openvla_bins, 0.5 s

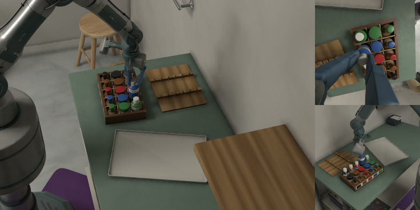R -112 -100 1891, -4 70 71, -96 -23 18, 23. Base. Camera 1432, 4 -70 -72

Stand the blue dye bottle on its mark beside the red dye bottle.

129 132 132 129 127 129 53 128 128 128
